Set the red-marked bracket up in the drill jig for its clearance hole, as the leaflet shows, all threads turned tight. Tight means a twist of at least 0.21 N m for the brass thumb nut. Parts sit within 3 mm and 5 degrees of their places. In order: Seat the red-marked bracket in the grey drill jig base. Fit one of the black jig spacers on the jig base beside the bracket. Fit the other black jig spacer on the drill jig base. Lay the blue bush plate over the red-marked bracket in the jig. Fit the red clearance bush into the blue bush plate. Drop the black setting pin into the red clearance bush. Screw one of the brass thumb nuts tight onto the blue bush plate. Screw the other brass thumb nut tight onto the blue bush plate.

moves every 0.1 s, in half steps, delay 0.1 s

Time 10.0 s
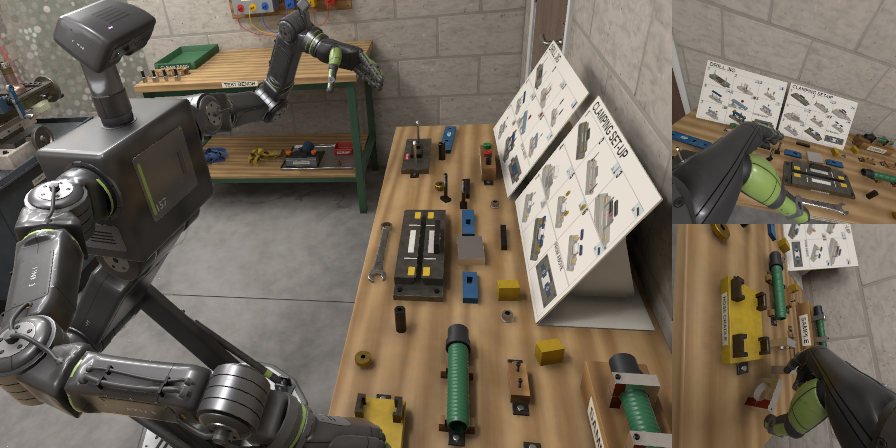C533 R489660340526586457586500551045t515506624i515588625m506544575r490540566l478539560e386617370 L496599550515561422402499481096t515512623i521394624m504394625r487393622l472396602e432629618

R505520489
R504518490t500506500i500495500
R502508494t500504500i500495500
Rt500504500i500495500
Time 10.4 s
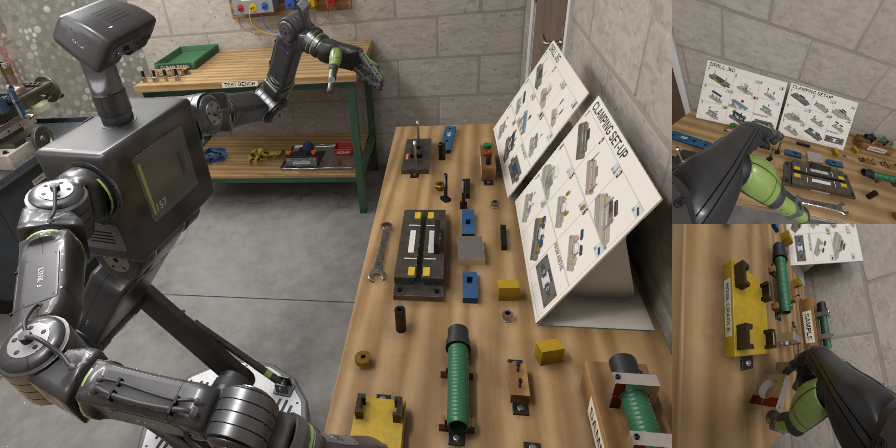C533 R491665338526586457586500551037t515512624i515583625m506544575r490540566l478539560e389618371 L496599550515561422402499481096t515512623i521394624m504394625r487393622l472396602e432629618

Ri500495500
Rt501502500i501497500
Rt501510499i501490499m500500497r500500498l501500498
Rt502518498i502482497r500500497
R499500502t502520497i502480496m500500497l501500497
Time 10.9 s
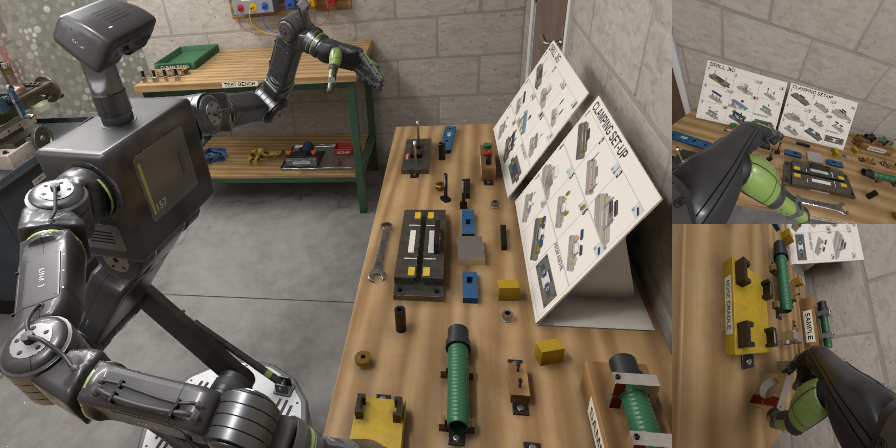C533 R491665337526586456586500551033t515514624i515579626m506544574r490540566l479539560e389619371 L496599550515561422402499481096t515512623i521394624m504394625r487393622l472396602e432629618

Rt501521496i502479496m500500497r500500497
Ri502479496m500500497r500500497l501500497
Rm500500497r500500497
R498494499m500500497r500500497l500500498
